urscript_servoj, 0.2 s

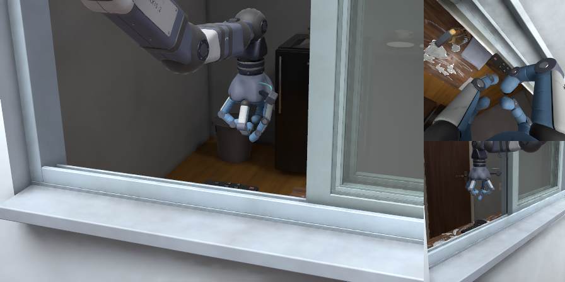R joints 8 45 51 0 -95 -98, 536 -79 139, 3 -1 -100, 0 100 -1, 7, tips 0 0 146, 23 0 108, 0 23 109, -23 0 109. Torso joints 655. Base. Camera -779 -508 639, 87 35 -35, 36 -93 -3
servoj([0.1466, 0.7870, 0.8964, -0.0082, -1.6496, -1.7083])
rq_move(243)
set_thumb([0.000, 0.000, 0.146])
set_index([0.023, 0.000, 0.108])
set_middle([0.000, 0.023, 0.109])
set_ring([-0.023, 0.000, 0.109])
set_torso([0.655])
set_base([0.000, 0.000, 0.0000])

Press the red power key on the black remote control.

servoj([0.1465, 0.7868, 0.8909, -0.0077, -1.6440, -1.7086])
set_index([0.023, 0.000, 0.109])
